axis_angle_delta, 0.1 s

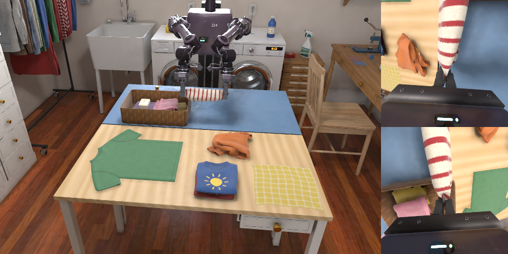R 742 -102 161, 26 -1 -96, 96 0 26, 4. L 742 121 160, 25 1 -97, -97 0 -25, 5. Base. Camera 2239 84 870, -85 -8 -51, -10 100 0

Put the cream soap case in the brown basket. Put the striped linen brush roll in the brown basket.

right position: 0.0 0.0 0.0
left position: 0.0 0.0 0.0; gripper: 0.4
base: 0.0 -0.4 0.1
